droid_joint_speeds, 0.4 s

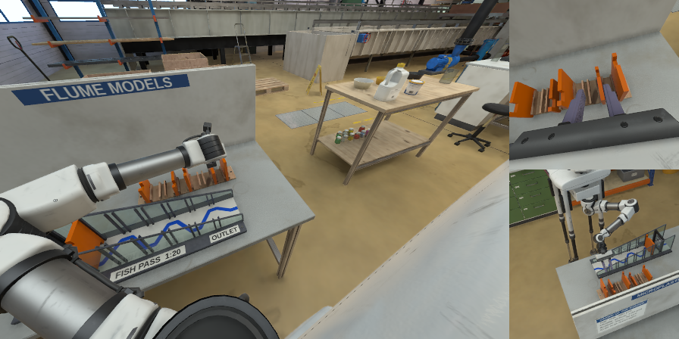R joints -45 107 89 123 124 70 -84, 789 -137 182, 74 -8 -66, -10 -99 1, 34. Torso joints 642. Base. Camera 243 -41 590, 65 -36 -67, -49 -87 0

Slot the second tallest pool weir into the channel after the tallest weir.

[0.43, -0.08, 0.18, -0.19, 0.27, 0.11, -0.23, 0.69, 0.002, 0.000, 0.000, 0.000]
